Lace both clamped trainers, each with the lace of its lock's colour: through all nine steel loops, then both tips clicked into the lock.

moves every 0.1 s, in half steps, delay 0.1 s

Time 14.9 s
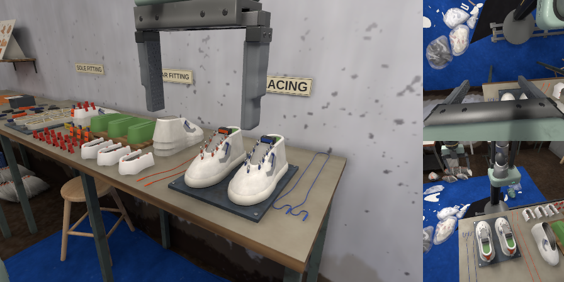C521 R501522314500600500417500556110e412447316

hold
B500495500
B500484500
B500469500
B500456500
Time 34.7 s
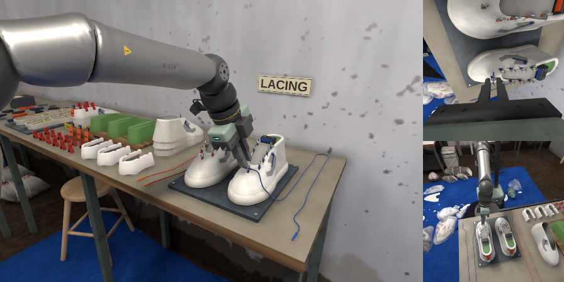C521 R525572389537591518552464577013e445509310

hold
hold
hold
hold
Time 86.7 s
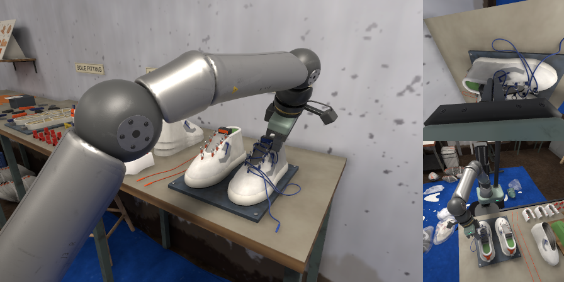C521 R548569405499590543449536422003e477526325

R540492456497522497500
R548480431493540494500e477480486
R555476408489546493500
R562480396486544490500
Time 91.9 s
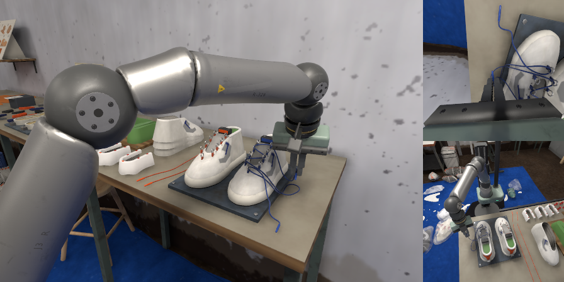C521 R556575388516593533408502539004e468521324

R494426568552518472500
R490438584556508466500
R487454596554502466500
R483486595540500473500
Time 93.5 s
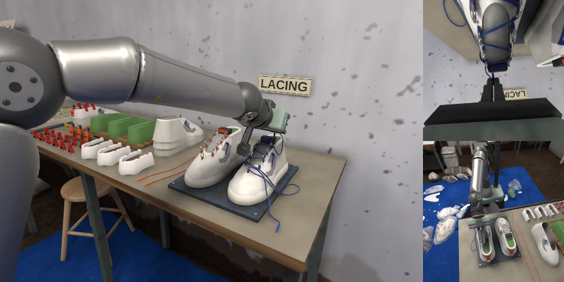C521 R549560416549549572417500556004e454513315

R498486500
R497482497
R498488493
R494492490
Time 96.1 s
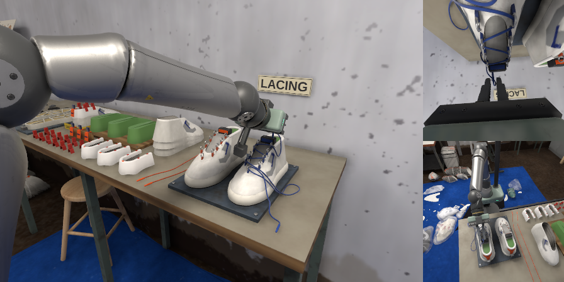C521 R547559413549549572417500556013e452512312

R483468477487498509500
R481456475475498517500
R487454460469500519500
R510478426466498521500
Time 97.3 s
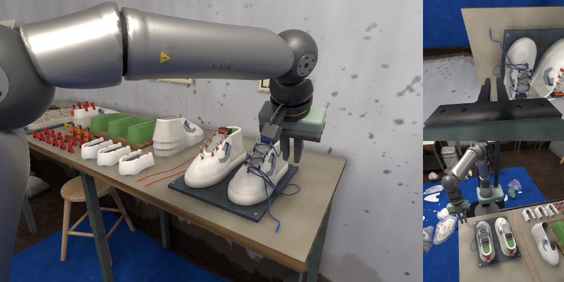C521 R547565372521591537413500550013e453512311

R478620464486498509500
R482600473488498507500
R489572485493498504500
R496536493
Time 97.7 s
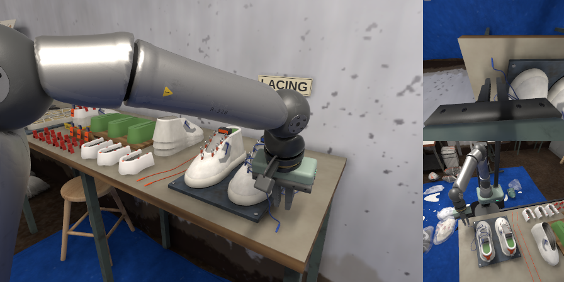C521 R543588365515595528412500548013e454512311

R499510498
hold
hold
R499510498502500499500
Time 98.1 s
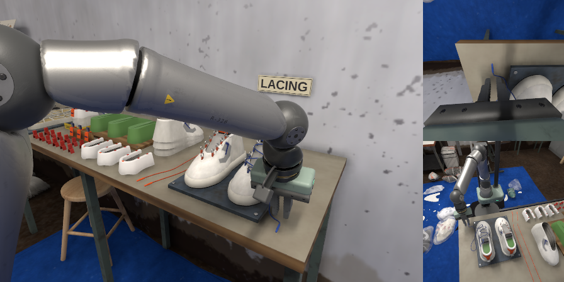C521 R542591365515595528412500548013e454512312

R499522498505500497500
R499526498505502497500
R500524500
R500516500
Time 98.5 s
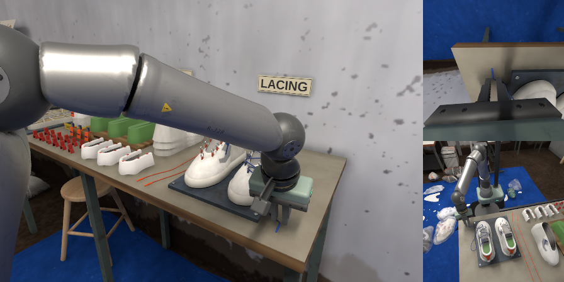C521 R542595364517594530413500549013e454512311

R500510500
hold
hold
R500500500500500500488
hold
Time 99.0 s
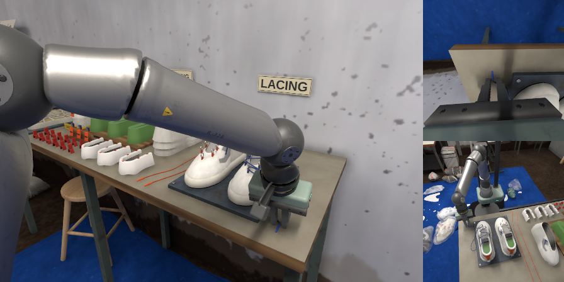C521 R542597364517594530413500549013e454512311

hold
hold
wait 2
R500474500
R503446505500498498500
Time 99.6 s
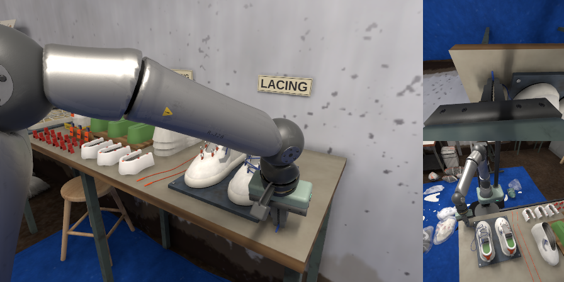C521 R542596364517594530413500549004e454512311

R511434530508494492500
R519438558516488483500
R518442577522484479500
R507446582521488480500
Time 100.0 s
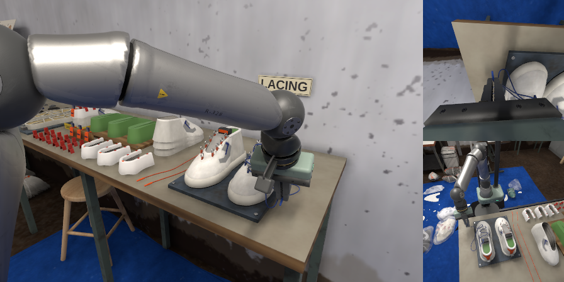C521 R545582373522589539410504543004e453511310

R467454560514510493500
R428460534507522506500
R419474528497486495500
R432492535490440481500
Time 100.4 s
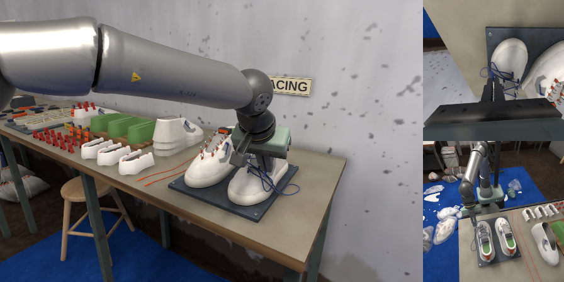C521 R535573385528585545412504547004e446510308

R456498530488418474500
R479498520488412472500
R490498514488410474500
R495496511492410475500
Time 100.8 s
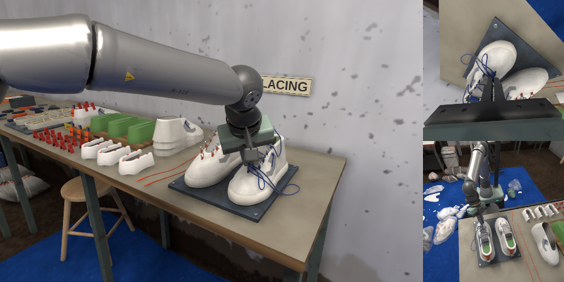C521 R527572390515585551404525486004e445509307

R495496511500410484500
R493494513505410495500
R495494513510408502500
R499496512511412505500
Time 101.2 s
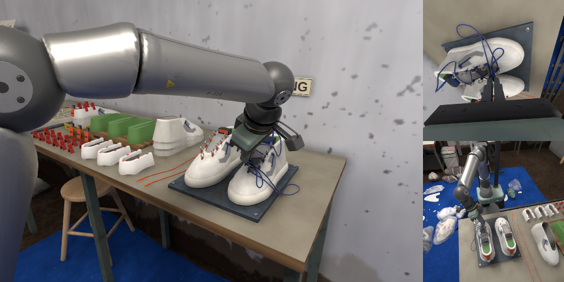C521 R525571393486584552438533429004e456513312

R504506507507446504500
R505514505503480503500
R501508502
hold
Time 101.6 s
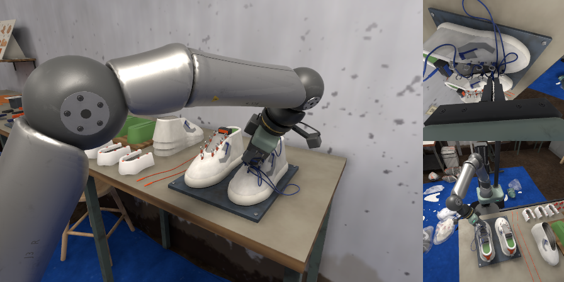C521 R526572395467581548464536414004e469519318

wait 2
R502502499
R505502497
R509502496
R509500498498502500500
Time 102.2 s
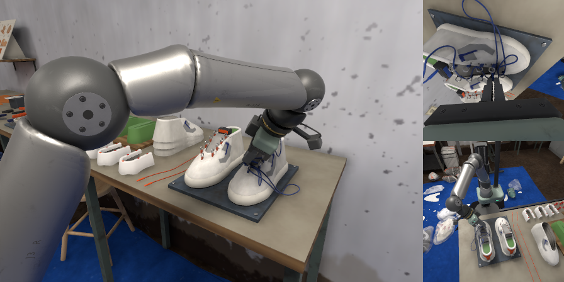C521 R527572394467581548463536414004e470520318

R511502498497510495500
R513504499498520491500
R510504500497526489500
R508504502495526488500
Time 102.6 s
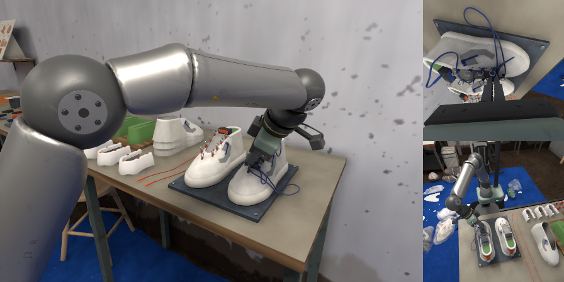C521 R529573394473583549458536417004e468519317

R506502501494520490500
R506500499496512493510
R504500501499504498509
R500500500
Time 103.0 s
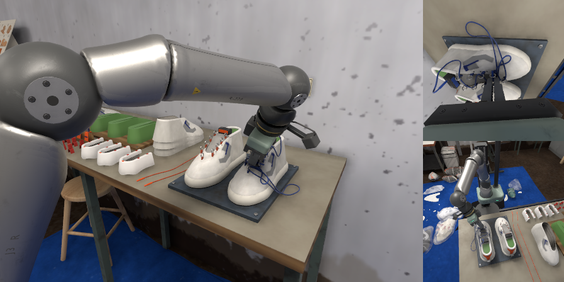C521 R531573394487586549448536423005e463516316

hold
R498498500
R497488497
R498478491497502497500
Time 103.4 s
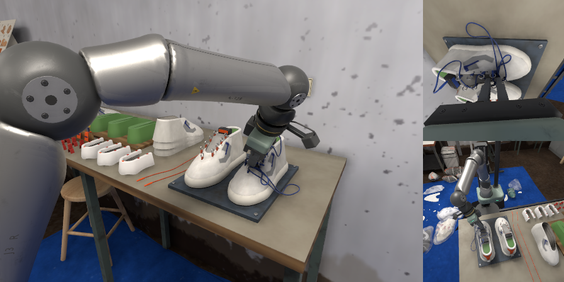C521 R531573394487586549448536423013e463516316

R510480484490508483500
R524488479484512473500
R523496483486510480500
R514502491
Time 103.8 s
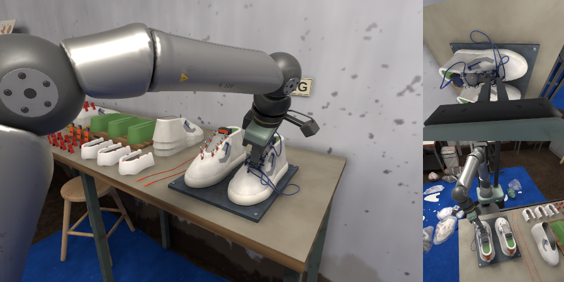C521 R533569391499590544448537423013e458514315

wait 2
R500500500
hold
R502502500
R509508498
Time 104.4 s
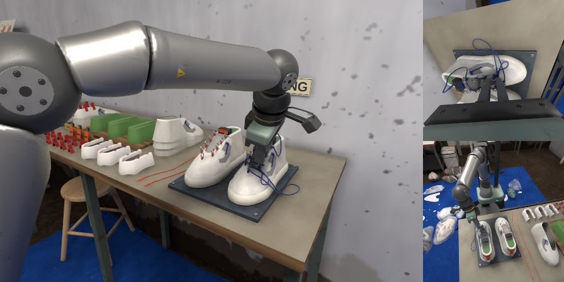C521 R535570390503591541448536423013e458514315

R515514496
R515522499
R511528507
R506522508
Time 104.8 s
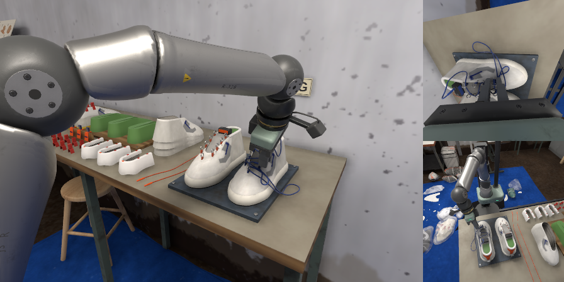C521 R537573389502591541448536423013e460515316

R503512505
hold
hold
R498500500500500500488
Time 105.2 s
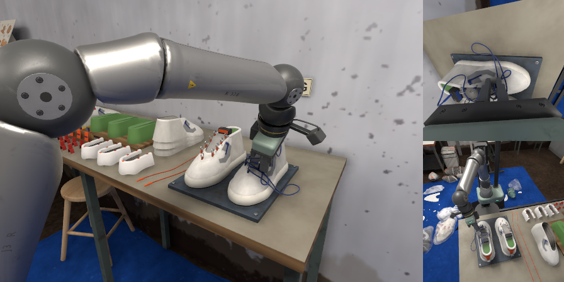C521 R538576391502591541448536423013e461516317

hold
R500500500
hold
hold
hold
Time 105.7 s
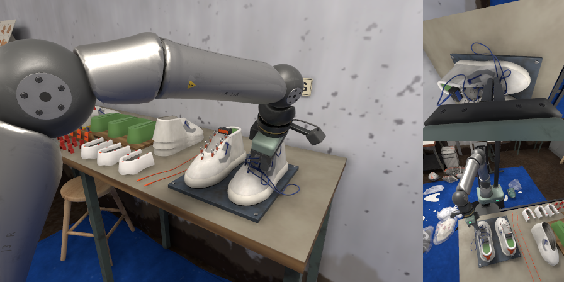C521 R538576391502591541448536423003e461516317

R513500491
R526498479500502500500
R538490462498516500500
R544480445496532499500
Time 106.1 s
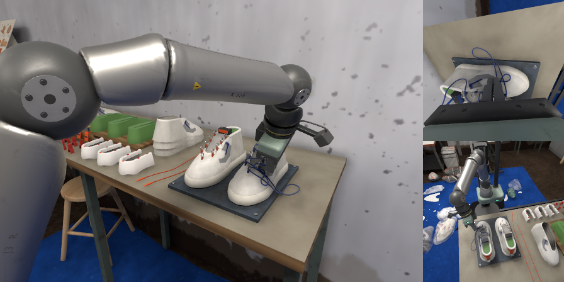C521 R542576387503591541446536424003e462516316

R549468424493542496500
R553462408489546493500
R562462398486540490500
R570466398482532489500
